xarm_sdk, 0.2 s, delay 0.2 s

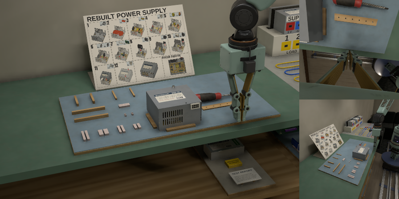R 817 56 51, -2 4 -100, -88 -47 0, 2. Base. Camera 803 1435 816, 20 -86 -46, -98 -21 -3
arm.set_servo_cartesian([817.1, 56.2, 50.8, -179.8, 2.3, -62.1])
arm.set_gripper_position(11)
base.move(0.0, 0.0, 0.0)

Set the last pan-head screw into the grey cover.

arm.set_servo_cartesian([835.6, 29.7, 60.9, -179.5, 29.2, -69.9])
arm.set_gripper_position(0)
base.move(0.0, 0.2, 0.0)
